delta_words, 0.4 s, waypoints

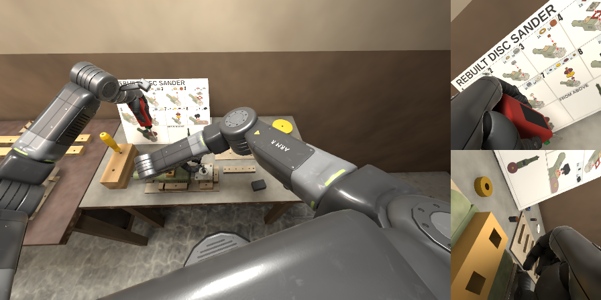R -100 572 339, 66 75 -6, 14 -5 99, 0, tips 18 34 106, 19 55 108, 6 43 71, -10 40 63, -21 40 57. L -307 409 463, 0 100 0, 11 0 -99, 36, tips 15 -21 124, 21 -72 126, 4 -71 125, -13 -70 120, -28 -67 109. Base. Head -17 53. Camera 640, 0 81 59, 100 0 0

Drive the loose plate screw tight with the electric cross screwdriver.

R left 3 up 2 near 1t500501499i500499499m500500500r500500500l500500500 L up 1 tipaway 0 close 15t502463486i500519495m500511496r501506498 B500500500
